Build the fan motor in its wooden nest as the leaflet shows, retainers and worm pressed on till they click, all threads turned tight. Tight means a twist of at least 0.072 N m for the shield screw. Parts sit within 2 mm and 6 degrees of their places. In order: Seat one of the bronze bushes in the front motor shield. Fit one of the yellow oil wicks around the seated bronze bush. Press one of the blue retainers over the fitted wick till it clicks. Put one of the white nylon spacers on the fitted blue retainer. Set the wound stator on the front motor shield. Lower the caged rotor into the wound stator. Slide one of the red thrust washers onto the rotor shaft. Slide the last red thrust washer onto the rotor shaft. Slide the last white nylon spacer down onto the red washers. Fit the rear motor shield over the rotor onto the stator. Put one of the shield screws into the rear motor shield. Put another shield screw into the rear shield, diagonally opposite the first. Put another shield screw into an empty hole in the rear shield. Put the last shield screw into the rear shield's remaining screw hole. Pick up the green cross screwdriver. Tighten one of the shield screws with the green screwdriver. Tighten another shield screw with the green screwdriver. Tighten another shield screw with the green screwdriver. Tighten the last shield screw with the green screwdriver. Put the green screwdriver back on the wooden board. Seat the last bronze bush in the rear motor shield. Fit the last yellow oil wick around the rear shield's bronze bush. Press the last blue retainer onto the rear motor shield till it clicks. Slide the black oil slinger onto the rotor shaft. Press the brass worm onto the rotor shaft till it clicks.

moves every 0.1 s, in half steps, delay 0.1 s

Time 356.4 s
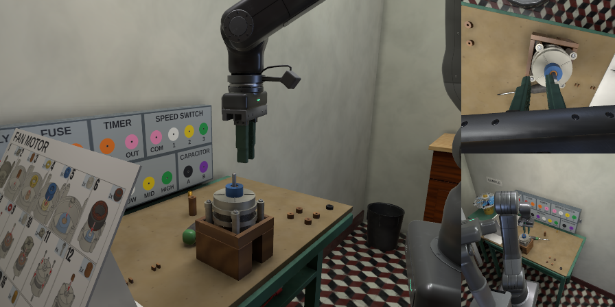C514 R507541405500600500457500410032e573425374

R574540566
R574544564
R574546564
R574548564
R574548564
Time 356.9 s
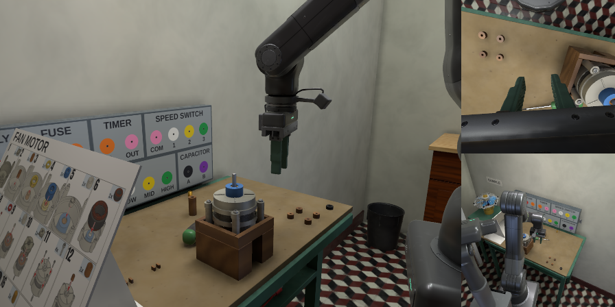C514 R527552422500600500457500410038e575425381

R574548564
R572546564
R572548566
R574548566
R574548564
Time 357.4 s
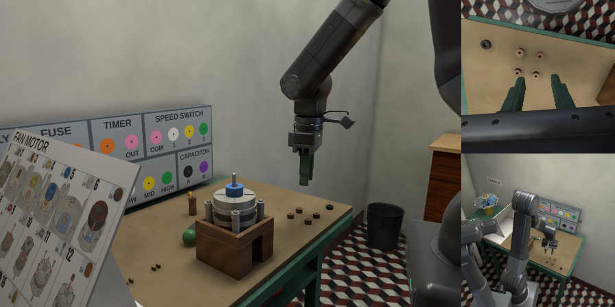C514 R546565440500600500457500410038e572428394

R572546564
R566544561
R561540555
R547530541
R529518526
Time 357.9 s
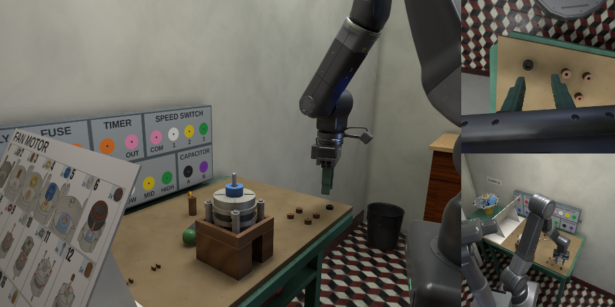C514 R564577455500600500457500410038e572435413

R513508512
hold
hold
hold
hold
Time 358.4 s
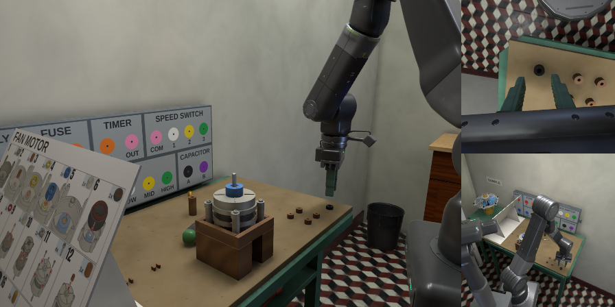C514 R567579458500600500457500410038e573437417

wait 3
R501510496
R501524496
R499536496498500500500
R501542496
R500538498
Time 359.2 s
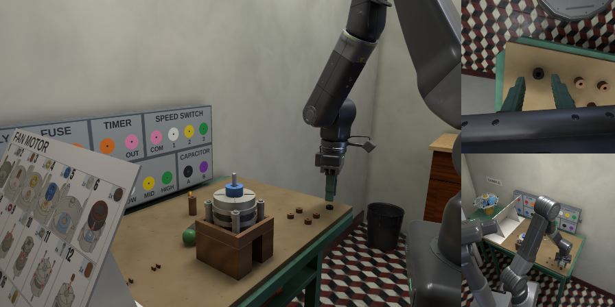C514 R567584458500600500457500410038e571440421

R501526496
R501512496
hold
hold
R500498500500500500462
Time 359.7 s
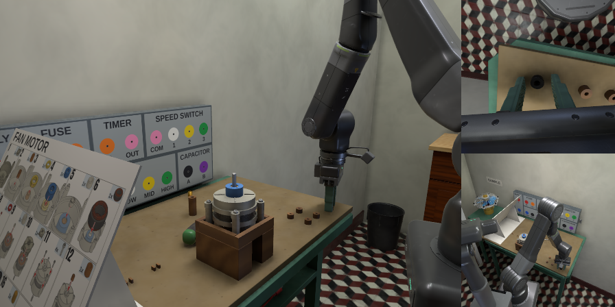C514 R567590457500600499457500410038e568444425

hold
hold
hold
hold
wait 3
R501482496
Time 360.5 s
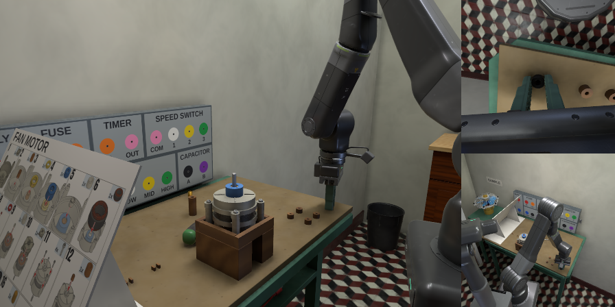C514 R567590458500600499457499410019e568444426

R497466494
R482452482
R466446467
R448446451
R437448439
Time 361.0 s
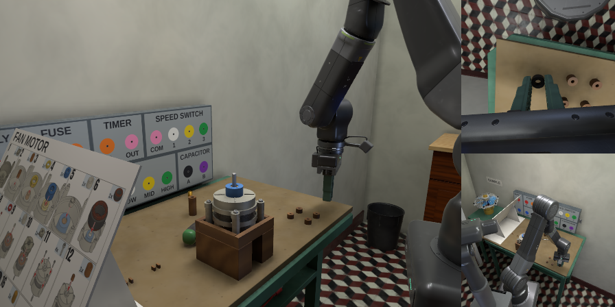C514 R563581454500600500457500410019e570438416

R432450434
R430450436
R430450436
R430450436
R430450436
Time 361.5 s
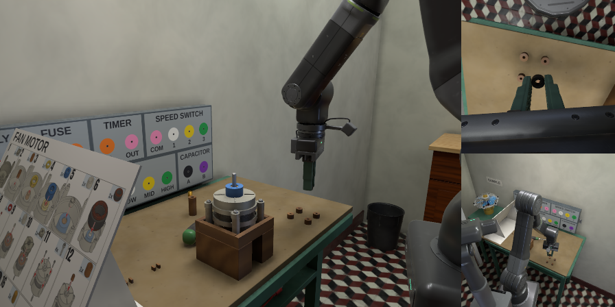C514 R545567438501600500457500410019e570430396

R428450436500500502500
R428450436
R430450436
R430450436500500500500
R430450436
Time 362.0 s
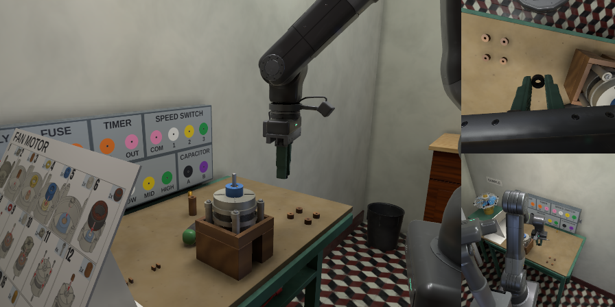C514 R526554421500600500457500410019e573426382

R430452436
R430456438
R433460441
R439466445
R455476458
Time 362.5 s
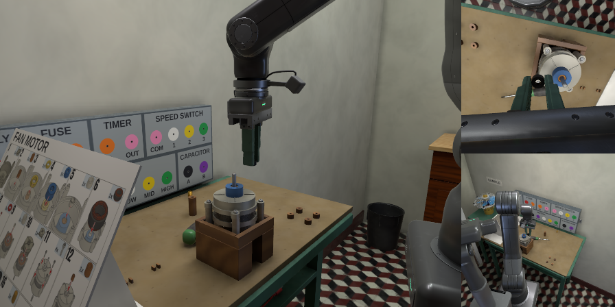C514 R507542404500600501457501410019e573425374

R471486474
R487494488
hold
hold
hold
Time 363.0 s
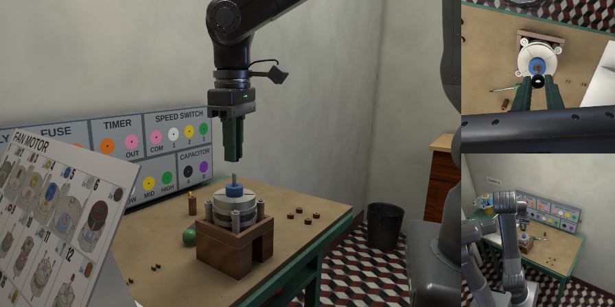C514 R500538398500600500457500410019e570426372

hold
hold
R504498503
hold
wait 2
R502512500
